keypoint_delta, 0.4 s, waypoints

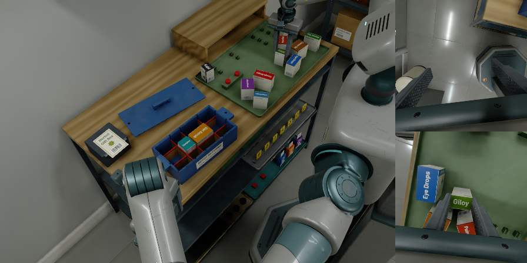R 284 1018 1194, 1 100 -1, -84 1 54, 42. L -140 815 324, 0 100 0, 39 0 92, 128. Base. Camera 1087, -6 79 61, 100 8 0

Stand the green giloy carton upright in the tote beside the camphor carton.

R500478500496501503504501498 L500500500 B500500500
